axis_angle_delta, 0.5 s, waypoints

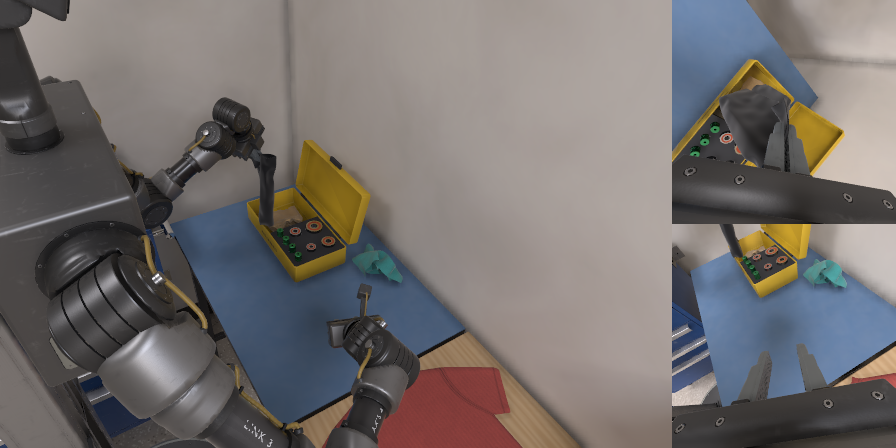R 486 -116 202, 26 70 -67, 94 -35 0, 33. L 547 481 286, 40 28 -87, 75 45 49, 2. Base. Camera 88 -672 1072, 41 64 -65, 85 -52 3

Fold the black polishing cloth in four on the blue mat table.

right position: 0.0 0.0 0.0
left position: 1.6 -0.1 -0.2; rotation: 0.43 -0.03 -0.90 0.3; gripper: 0.5
base: 0.0 0.0 0.0
